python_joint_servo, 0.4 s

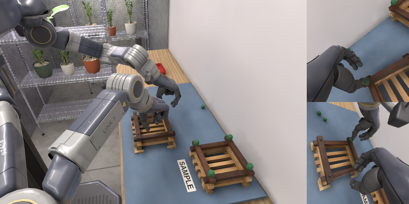R joints 57 72 -88 114 67 -62 12, 440 -115 148, 0 0 -100, 71 71 0, 27, tips 15 26 124, 24 68 125, 6 68 125, -10 40 66, -21 39 59. L joints 19 60 -75 93 26 -87 62, 532 25 118, 0 -1 -100, -100 0 0, 27, tips 14 -26 124, 24 -68 125, 7 -67 125, -10 -40 66, -21 -39 59. Torso joints 655. Base. Camera 373 -596 586, 13 80 -58, 98 -18 -3
right.servo_j([0.993, 1.260, -1.534, 1.991, 1.174, -1.090, 0.208])
right.gripper.move(0.027)
right.move_thumb(0.015, 0.026, 0.124)
right.move_index(0.024, 0.068, 0.125)
right.move_middle(0.006, 0.068, 0.125)
right.move_ring(-0.010, 0.040, 0.066)
right.move_little(-0.021, 0.039, 0.059)
left.servo_j([0.332, 1.042, -1.303, 1.619, 0.461, -1.527, 1.085])
left.gripper.move(0.027)
left.move_thumb(0.014, -0.026, 0.124)
left.move_index(0.024, -0.068, 0.125)
left.move_middle(0.007, -0.067, 0.125)
left.move_ring(-0.010, -0.040, 0.066)
left.move_little(-0.021, -0.039, 0.059)
torso.move(0.655)
base.move(0.000, 0.000, 0.000)

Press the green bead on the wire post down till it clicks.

right.servo_j([0.985, 1.262, -1.531, 1.978, 1.181, -1.090, 0.202])
right.move_thumb(0.015, 0.027, 0.124)
left.servo_j([0.338, 1.015, -1.328, 1.596, 0.437, -1.493, 1.087])
left.move_thumb(0.015, -0.026, 0.125)
left.move_middle(0.007, -0.068, 0.125)
left.move_little(-0.021, -0.040, 0.059)
torso.move(0.653)
